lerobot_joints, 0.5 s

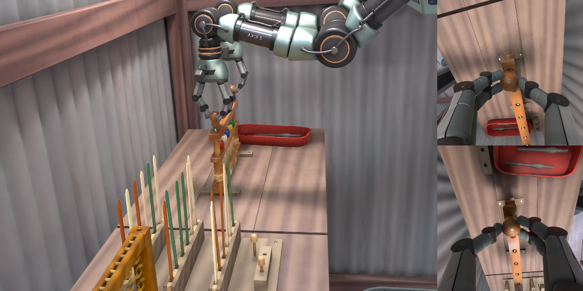R joints 42 -11 62 -9 -105 -172, 619 -143 233, 0 0 -100, -100 6 0, 21, tips 0 -20 145, 12 19 147, -12 19 146. L joints 42 -12 63 -10 -105 170, 617 138 234, 0 1 -100, 97 -26 0, 21, tips 0 20 145, 12 -18 147, -12 -19 146. Torso joints 857. Base. Camera 346 1371 613, 20 -92 -35, -98 -19 -7
{"right_j1.pos": 42.5, "right_j2.pos": -11.2, "right_j3.pos": 62.5, "right_j4.pos": -8.7, "right_j5.pos": -105.1, "right_j6.pos": -171.6, "right_grip.pos": 17, "right_thumb_x.pos": 0.0, "right_thumb_y.pos": -19.7, "right_thumb_z.pos": 145.0, "right_index_x.pos": 11.5, "right_index_y.pos": 18.8, "right_index_z.pos": 146.6, "right_middle_x.pos": -11.5, "right_middle_y.pos": 18.7, "right_middle_z.pos": 146.4, "left_j1.pos": 41.9, "left_j2.pos": -11.9, "left_j3.pos": 63.4, "left_j4.pos": -9.5, "left_j5.pos": -105.3, "left_j6.pos": 170.4, "left_grip.pos": 17, "left_thumb_x.pos": 0.0, "left_thumb_y.pos": 20.2, "left_thumb_z.pos": 145.2, "left_index_x.pos": 11.5, "left_index_y.pos": -18.0, "left_index_z.pos": 146.7, "left_middle_x.pos": -11.5, "left_middle_y.pos": -18.5, "left_middle_z.pos": 146.2, "t1.pos": 857.4, "forward.pos": 0.0, "left.pos": 0.0, "turn_left.pos": 0.0}

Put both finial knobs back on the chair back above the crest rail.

{"right_j1.pos": 42.2, "right_j2.pos": -11.2, "right_j3.pos": 62.7, "right_j4.pos": -8.8, "right_j5.pos": -105.1, "right_j6.pos": -171.6, "right_grip.pos": 5, "right_thumb_x.pos": 0.0, "right_thumb_y.pos": -7.7, "right_thumb_z.pos": 140.6, "right_index_x.pos": 11.5, "right_index_y.pos": 8.6, "right_index_z.pos": 143.4, "right_middle_x.pos": -11.5, "right_middle_y.pos": 9.0, "right_middle_z.pos": 143.0, "left_j1.pos": 42.1, "left_j2.pos": -11.8, "left_j3.pos": 62.9, "left_j4.pos": -9.4, "left_j5.pos": -105.0, "left_j6.pos": 170.4, "left_grip.pos": 5, "left_thumb_x.pos": 0.0, "left_thumb_y.pos": 8.2, "left_thumb_z.pos": 141.1, "left_index_x.pos": 11.5, "left_index_y.pos": -8.4, "left_index_z.pos": 143.6, "left_middle_x.pos": -11.5, "left_middle_y.pos": -10.0, "left_middle_z.pos": 143.3, "t1.pos": 857.4, "forward.pos": 0.0, "left.pos": -0.1, "turn_left.pos": 0.0}
